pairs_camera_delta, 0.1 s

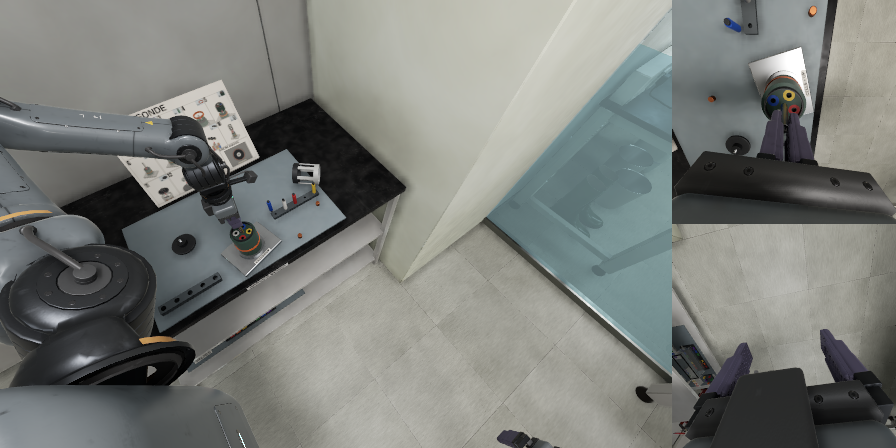R 414 522 604, 0 51 86, 58 70 -41, 94. L -281 -7 769, 1 50 86, 43 78 -46, 10. Base. Head 55 59. Camera 1623, 0 -51 -86

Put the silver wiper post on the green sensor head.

L: position x=+0 y=+2 z=+3 rotation rx=-0.1 ry=+0.0 rz=+0.0 grip=-10 | base forward=+0 left=+0 turn_left=+0.0
